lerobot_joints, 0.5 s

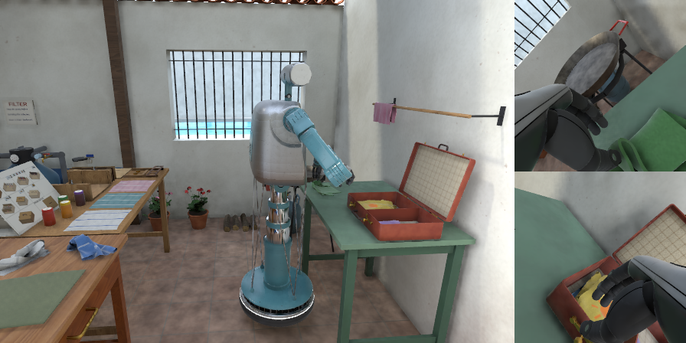R joints 37 43 -77 137 0 -83 70, 344 -102 168, 13 4 -99, 96 26 14, 32, tips 15 23 124, 21 70 125, 4 71 125. L joints 57 52 -100 111 41 -100 163, 324 348 63, 0 0 -100, 3 -100 0, 34, tips 15 -22 125, 21 -72 125, 4 -71 125. Torso joints 401. Base. Camera -271 -1627 682, 9 96 -27, 100 -9 0
{"right_j1.pos": 37.1, "right_j2.pos": 43.1, "right_j3.pos": -77.3, "right_j4.pos": 137.2, "right_j5.pos": 0.0, "right_j6.pos": -82.6, "right_j7.pos": 69.9, "right_grip.pos": 34, "right_thumb_x.pos": 15.1, "right_thumb_y.pos": 23.3, "right_thumb_z.pos": 124.5, "right_index_x.pos": 21.0, "right_index_y.pos": 70.1, "right_index_z.pos": 125.3, "right_middle_x.pos": 3.9, "right_middle_y.pos": 70.8, "right_middle_z.pos": 124.9, "left_j1.pos": 57.3, "left_j2.pos": 52.5, "left_j3.pos": -100.2, "left_j4.pos": 110.9, "left_j5.pos": 40.8, "left_j6.pos": -99.6, "left_j7.pos": 162.8, "left_grip.pos": 36, "left_thumb_x.pos": 15.5, "left_thumb_y.pos": -22.1, "left_thumb_z.pos": 124.6, "left_index_x.pos": 20.9, "left_index_y.pos": -71.6, "left_index_z.pos": 125.1, "left_middle_x.pos": 4.4, "left_middle_y.pos": -71.2, "left_middle_z.pos": 125.2, "t1.pos": 401.2, "forward.pos": 0.0, "left.pos": 0.0, "turn_left.pos": 0.0}

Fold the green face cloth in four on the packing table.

{"right_j1.pos": 37.1, "right_j2.pos": 43.1, "right_j3.pos": -77.3, "right_j4.pos": 137.2, "right_j5.pos": 0.0, "right_j6.pos": -82.6, "right_j7.pos": 69.9, "right_grip.pos": 34, "right_thumb_x.pos": 15.2, "right_thumb_y.pos": 22.9, "right_thumb_z.pos": 124.5, "right_index_x.pos": 21.0, "right_index_y.pos": 70.0, "right_index_z.pos": 125.3, "right_middle_x.pos": 3.9, "right_middle_y.pos": 71.1, "right_middle_z.pos": 125.0, "left_j1.pos": 62.0, "left_j2.pos": 57.0, "left_j3.pos": -102.3, "left_j4.pos": 120.0, "left_j5.pos": 36.9, "left_j6.pos": -100.8, "left_j7.pos": 154.7, "left_grip.pos": 35, "left_thumb_x.pos": 15.5, "left_thumb_y.pos": -22.0, "left_thumb_z.pos": 124.6, "left_index_x.pos": 20.9, "left_index_y.pos": -71.9, "left_index_z.pos": 125.2, "left_middle_x.pos": 4.4, "left_middle_y.pos": -71.1, "left_middle_z.pos": 125.2, "t1.pos": 401.5, "forward.pos": 0.0, "left.pos": 0.0, "turn_left.pos": 0.0}
